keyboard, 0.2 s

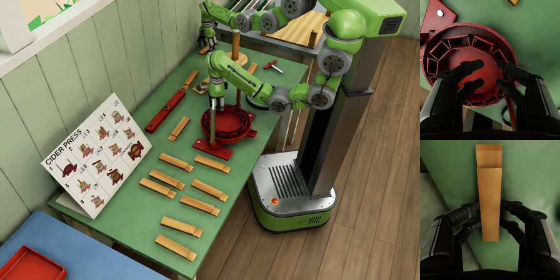R -14 1214 1878, 0 100 0, 77 0 -64, 27, tips 18 -21 146, 18 22 146, -18 22 146, -18 -21 146. L 31 1113 1239, 0 100 0, -16 0 99, 21, tips 18 19 147, 18 -18 146, -18 -18 146, -18 18 146. Base. Camera 1228, 0 73 68, 100 0 0

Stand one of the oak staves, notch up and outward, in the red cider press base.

R> x15
